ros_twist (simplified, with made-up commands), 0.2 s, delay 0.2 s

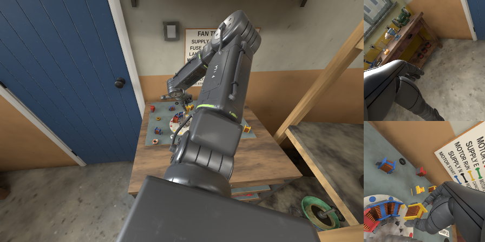R 201 -661 958, -27 0 -96, 2 -100 0, 14, tips 13 21 104, 13 58 105, 6 37 53, -8 35 47, -18 34 43. L 504 262 1066, 0 0 -100, -100 0 0, 81, tips 13 10 103, 18 -89 104, 3 -90 105, -11 -90 102, -24 -88 86. Base. Head -75 43. Camera 74 -81 1406, 19 -71 -68, -97 -26 0

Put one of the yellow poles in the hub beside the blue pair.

right_twist: {linear: {x: 0.004, y: -0.004, z: -0.011}, angular: {x: 0.00, y: 0.00, z: 0.00}}
right_gripper: {position: 0.000}
right_thumb: {thumb_x: 0.000, thumb_y: 0.000, thumb_z: 0.000}
right_index: {index_x: 0.000, index_y: 0.000, index_z: 0.000}
right_middle: {middle_x: 0.000, middle_y: 0.000, middle_z: 0.000}
right_ring: {ring_x: 0.000, ring_y: 0.000, ring_z: 0.000}
right_little: {little_x: 0.000, little_y: 0.000, little_z: 0.000}
left_twist: {linear: {x: 0.000, y: 0.000, z: 0.000}, angular: {x: 0.00, y: 0.00, z: 0.00}}
left_gripper: {position: 0.081}
left_thumb: {thumb_x: 0.000, thumb_y: 0.000, thumb_z: 0.000}
left_index: {index_x: 0.000, index_y: 0.000, index_z: 0.000}
left_middle: {middle_x: 0.000, middle_y: 0.000, middle_z: 0.000}
left_ring: {ring_x: 0.000, ring_y: 0.000, ring_z: 0.000}
left_little: {little_x: 0.000, little_y: 0.000, little_z: 0.000}
cmd_vel: {linear: {x: 0.000, y: 0.000}, angular: {z: 0.00}}
head: {pan: 0.00, tilt: 0.00}
